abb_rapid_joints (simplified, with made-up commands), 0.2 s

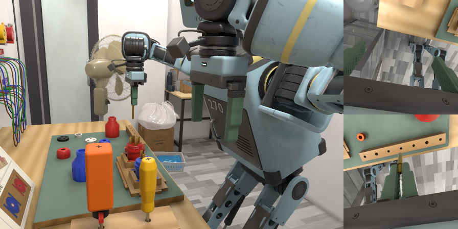R joints 139 56 -101 130 -74 89 -107, 374 -227 180, 0 -1 -100, 0 -100 1, 6. L joints 136 71 -83 124 -67 109 -123, 360 332 256, -1 0 -100, 0 -100 0, 110. Torso joints 421. Base. Camera 593 705 383, -37 -90 -25, -93 37 5
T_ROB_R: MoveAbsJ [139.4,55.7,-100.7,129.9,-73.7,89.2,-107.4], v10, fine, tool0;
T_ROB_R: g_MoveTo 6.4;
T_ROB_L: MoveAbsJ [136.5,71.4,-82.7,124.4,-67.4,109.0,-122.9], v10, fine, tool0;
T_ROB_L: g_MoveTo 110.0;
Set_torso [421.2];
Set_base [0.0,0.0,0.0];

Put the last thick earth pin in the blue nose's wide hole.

T_ROB_R: MoveAbsJ [139.4,43.6,-98.7,125.9,-71.0,86.8,-99.7], v400, fine, tool0;
T_ROB_R: g_MoveTo 0.3;
T_ROB_L: MoveAbsJ [136.7,71.4,-82.5,124.3,-67.2,109.2,-122.8], v10, fine, tool0;
Set_torso [420.1];
